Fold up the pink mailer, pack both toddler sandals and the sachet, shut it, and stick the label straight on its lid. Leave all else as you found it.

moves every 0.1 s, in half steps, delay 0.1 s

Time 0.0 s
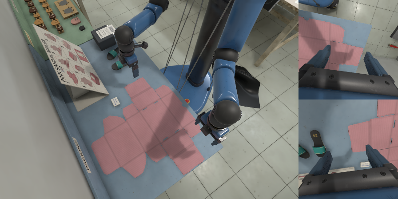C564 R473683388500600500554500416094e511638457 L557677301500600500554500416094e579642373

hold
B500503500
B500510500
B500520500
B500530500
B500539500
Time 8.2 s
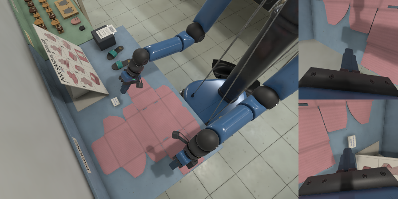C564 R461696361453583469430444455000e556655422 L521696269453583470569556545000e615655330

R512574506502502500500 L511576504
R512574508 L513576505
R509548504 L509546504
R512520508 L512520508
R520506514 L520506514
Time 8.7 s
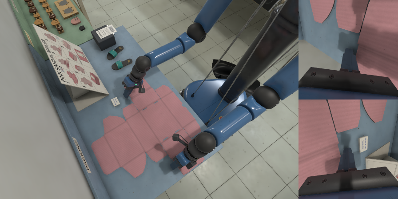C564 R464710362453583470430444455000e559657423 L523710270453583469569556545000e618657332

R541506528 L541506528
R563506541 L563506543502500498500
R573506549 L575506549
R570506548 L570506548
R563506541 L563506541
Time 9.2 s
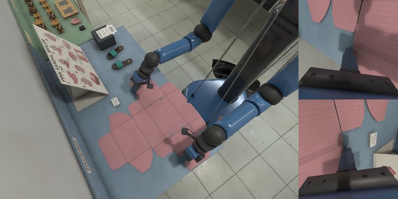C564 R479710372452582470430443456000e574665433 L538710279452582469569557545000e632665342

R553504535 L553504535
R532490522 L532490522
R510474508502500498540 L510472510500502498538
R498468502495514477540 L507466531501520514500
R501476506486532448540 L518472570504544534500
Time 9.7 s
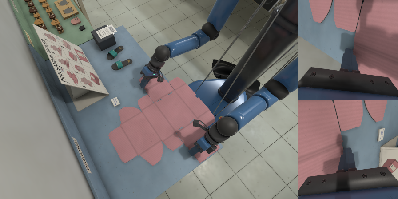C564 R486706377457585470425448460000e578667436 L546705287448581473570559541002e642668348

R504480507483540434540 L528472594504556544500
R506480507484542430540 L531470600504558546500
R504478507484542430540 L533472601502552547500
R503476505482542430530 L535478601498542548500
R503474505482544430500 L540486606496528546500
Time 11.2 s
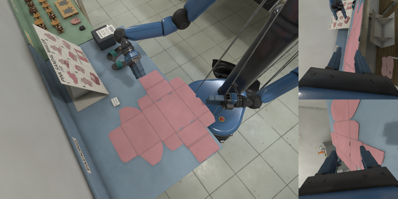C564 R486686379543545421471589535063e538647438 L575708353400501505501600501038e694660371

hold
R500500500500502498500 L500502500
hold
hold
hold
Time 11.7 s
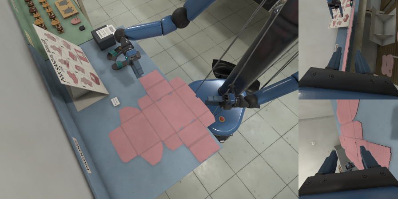C564 R486686379542541419478591535063e538647439 L575711354400500504500600500038e694661368

hold
R502498500
hold
hold
L498500498500500500497
L479502488
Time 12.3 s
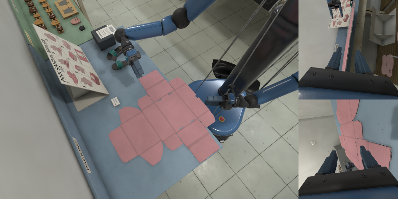C564 R486686379542541419478591535063e539647439 L574711353400500504500600500038e694661368

L458502479
L448502471
L447500467500500498485
L459500472
L473498481
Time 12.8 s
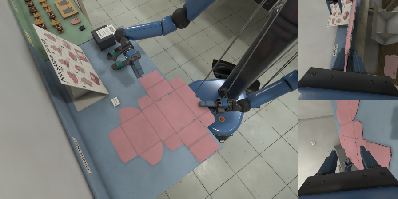C564 R486686379542541419478591535063e539647439 L562711346400501504501600500020e683665368

L488498491
L497500497
hold
L500500500500500502480
hold
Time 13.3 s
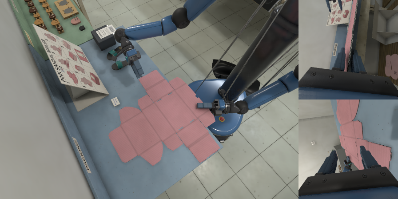C564 R486686379542541419478591535063e539647439 L561711345400500504500600500020e681666368

hold
hold
hold
hold
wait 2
L505498503502500498500
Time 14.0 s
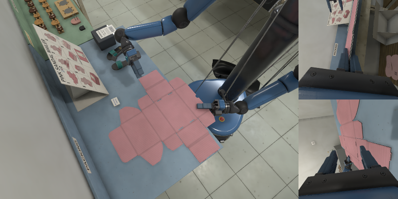C564 R486686379542541419478591535063e539647439 L561711345400500504500600500007e680666368

L512498508
L521498510501500496500
R504500499498498502500 L525500513503500495500
R522504497498496517500 L530504516503500493500
R544508494497492531500 L533508517505500493500
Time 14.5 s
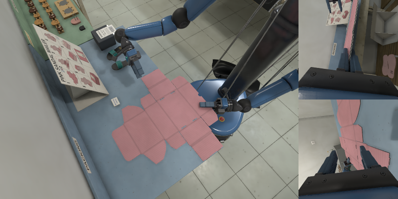C564 R487686379541543419473590534063e542649439 L566711348400503504503600502007e686664369

R554512494496492536500 L535516517504500491500
R552510494496492536500 L535526517506500490500
R549512491496490536500 L528536514508500488500
R544516486495490532500 L521542512508500488500
R528528477495494522500 L514540507506500488500
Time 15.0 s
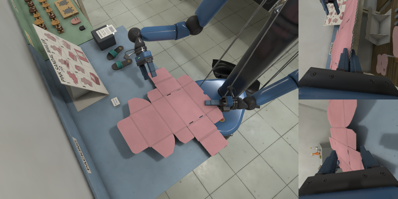C564 R502690376531553421440575527063e561661440 L575717352400508504508600505007e691662371

R515534466494494510495 L505532505506500488500
R522522454491494498500 L500520502
R534504443488492491500
R542496441485490489500
R541494444486492491460
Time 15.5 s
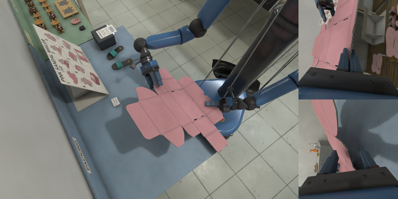C564 R509694363537544418440579515058e563662437 L575719352401510504510599507007e691662370

R525496466490496494460
R508498490497498497463
R500500500
hold
hold
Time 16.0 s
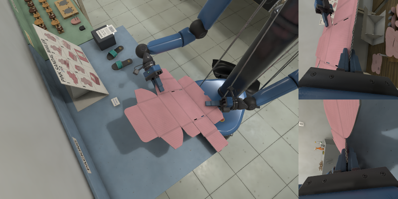C564 R513693359541540418442581511007e563662435 L575719352401510504511599507007e691662370

R498500500498500502500
R498498500494498510500 L498502498503500493500
R498494500486494520500 L496496499506500490500
R498490502475490532500 L496490501509500486500
R501490504467486544500 L498486500511500483500
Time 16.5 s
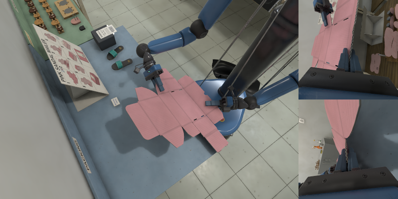C564 R513692359538536415431572499007e565662436 L575718352401515505516598510007e693661371

R506492507461478552500 L498482498511500483500
R510492510458470559500 L498480498509500486500
R515498513459466565500 L498482498508498488500
R520502516463464572500 L497484497506498490500
R525504521466468584497
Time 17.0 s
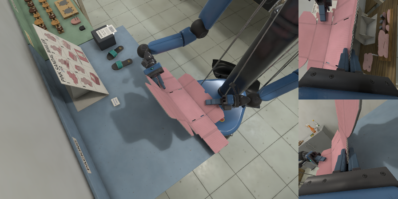C564 R516691362544526414410518460009e565663438 L574713352404527506527595518007e696659373

R532504525466474594500 L502498498498498500500
R535510527463484599500 L504502499497498503500
R532518525461496597500 L504502499497498503500
R530524522461504589500
R524526517463508580500
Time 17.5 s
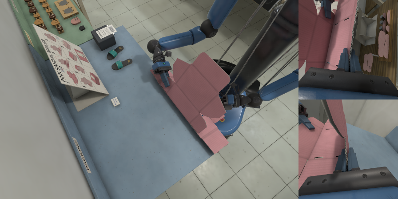C564 R524694368527528408438432461007e585669445 L575713352403525507525595517007e696659373

R517526513468508565500 L497500495498496500500
R512522508476506547500 L495498495
R507516503488504527500
hold
R501496494513498483500 L494494493501496496500
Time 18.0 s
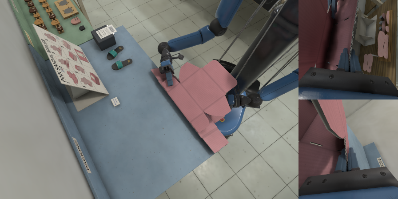C564 R527698370513517402468408480007e594670447 L575714353403525508525595516007e696659374

R496484491525494457500 L494492493504496491500
R493480489528492451500 L493488495511498485500
R491484490526492451500 L491488498516498478500
R491484488524492452500 L493490497515498476500
R489484486525492449500 L493488497519500473500
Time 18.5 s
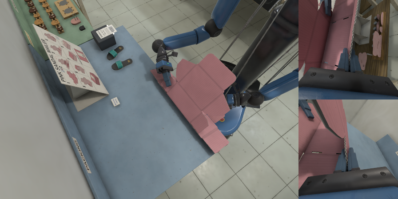C564 R524694368528529408436434460007e584668444 L574711352408538509539588525007e697659374

R486484485526492443500 L491488496523500466500
R481484482527492438516 L488488494526500459500
R481488482526494441500 L488488492529500456500
R482492484523496448540 L486490491532502452500
R487494489516496462500 L488490492529502456500
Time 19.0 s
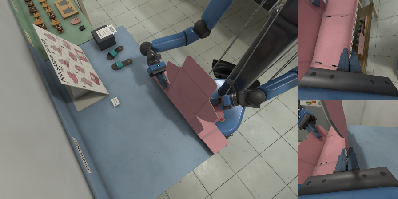C564 R519691364547530417416485447007e566663438 L571708350428566521567560543007e686664372

R494496491509498477500 L492492494521500467500
R497498497504500489500 L495498497512500481500
hold
hold
hold
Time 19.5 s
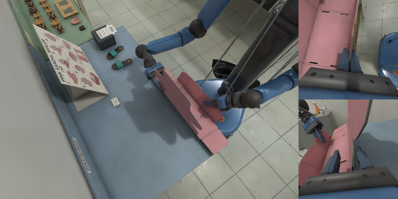C564 R518691363551528419416497446047e563662436 L570707349438574528575545548007e678666369

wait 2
R470504521510500479500
R442508542516500462500
R431514550507500470500
R436522543499502486500
R443522509500508500500
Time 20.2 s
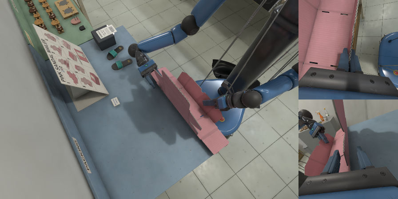C564 R505694373556521420417517447047e544651436 L570707349439574528575544548007e678666369

R456520471506512507500
R495514444505504505500 L500502500
R531506436500494498500
R548498467497494497500
R553492506497496497500
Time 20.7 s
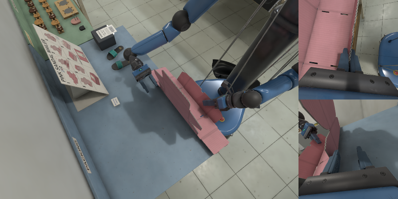C564 R504696362554522419416516448047e541648431 L570707349439574528576545548007e678666369

R560492519493498504500
R559490509487498515500 L500500502502500500500
R557494489484498522500
R549498471483500524500 L498500500
R540500460483500524500
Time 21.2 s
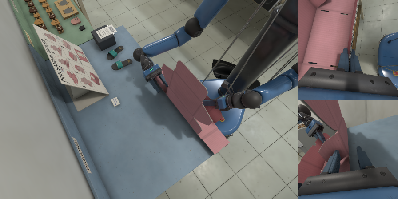C564 R518695362553521418416501446047e561661435 L570707349439574529575544549007e677667369

R534500460483500522462 L498500500
R524500470487500517500
hold
R501500496
hold
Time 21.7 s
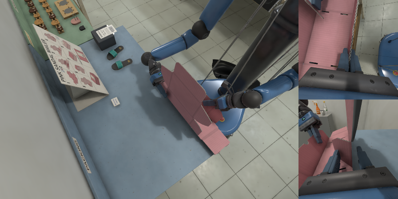C564 R525695355550521416417483447039e566663435 L571706349438574528575544549007e678666369

hold
hold
hold
R498502500500500500533
hold
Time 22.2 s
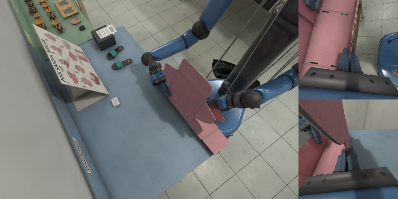C564 R525695355550521416417483446009e566663435 L571706349439574528575544548007e678666369

hold
hold
hold
hold
R500498498
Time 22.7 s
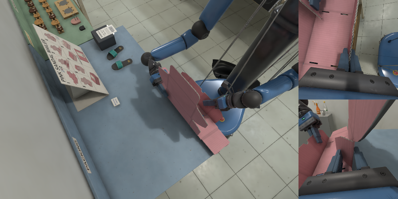C564 R524695355550521416417483446042e566663435 L570707349439574528575544549007e678666369

hold
hold
R494502512
R483502533500500500506
R472500547
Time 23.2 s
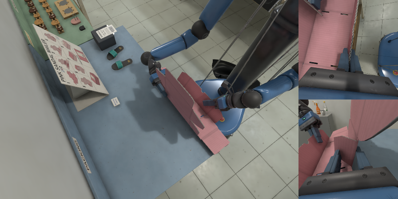C564 R522695360550521416417483446042e565663436 L570707349439574528576544548007e678666369

R465496553
R485494553504502509500
R521496549511508522500
R545496545515510529500
R556494547518510535500
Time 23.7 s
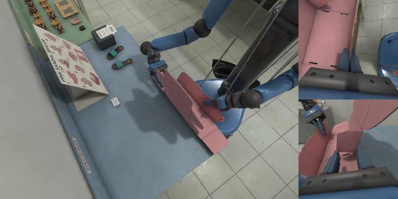C564 R525694374540536416418474449048e576667443 L570707349439574528576544548007e677667369

R559494554521512540500
R565494559526516543500
R571496558533518544500
R573498549538520543500
R572502539543524537500
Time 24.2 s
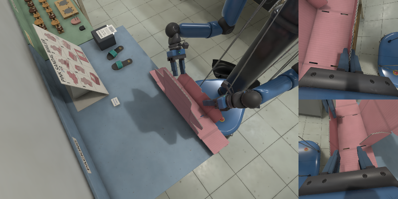C564 R545693388505571430423458451048e612668453 L570707349439574528576544548007e677667369

R572506535544526533500
R568518536539522528500
R562532537532518522500
R536546523520512514500
R502560502
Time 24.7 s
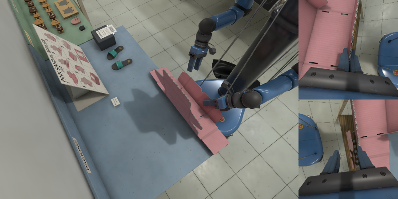C564 R559702396479586454424456452048e629659477 L570706349439574528575544548007e677667368

R483566487
R474558483
R461528474
R444492459
R450476452
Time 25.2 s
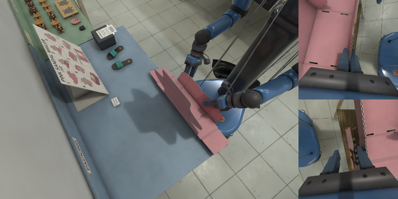C564 R549709389480586454424456452047e622664470 L570706349438574527575544550007e677667368

R472478449
R499484449
R518492451
R531498454
R531500458500500500461
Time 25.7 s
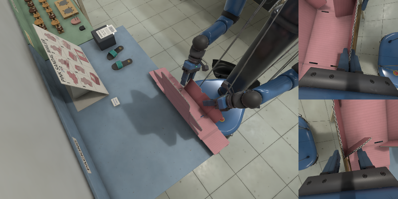C564 R550707377479587454424457452048e612667466 L570707349438574528575544549007e678666369

R522502472
R510502490
hold
R500500500
hold
